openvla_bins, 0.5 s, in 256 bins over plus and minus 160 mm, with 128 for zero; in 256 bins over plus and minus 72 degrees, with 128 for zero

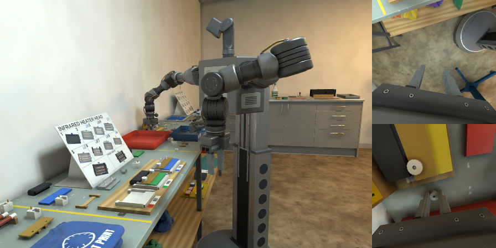R -276 73 2054, 3 98 18, 96 2 -26, 20. L 102 152 882, 3 98 19, 67 -16 73, 44. Base. Camera 461, -2 -98 -18

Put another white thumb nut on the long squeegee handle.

129 67 106 128 115 126 28 128 128 128 128 128 128 102 128 128 128
